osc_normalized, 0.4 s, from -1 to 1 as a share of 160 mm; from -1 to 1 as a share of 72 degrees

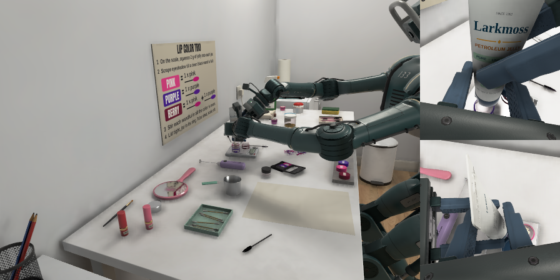R 679 107 134, 66 38 -64, 50 -87 -1, 32. L 678 109 108, 45 -83 -34, -89 -44 -10, 40. Base. Camera 296 1169 458, 40 -86 -32, -91 -41 -5

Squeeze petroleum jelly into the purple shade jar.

[0.000, 0.000, 0.000, 0.000, 0.000, 0.000, 0.41, -0.001, 0.001, 0.005, 0.001, 0.007, 0.007, 0.47, 0.000, 0.000, 0.000]
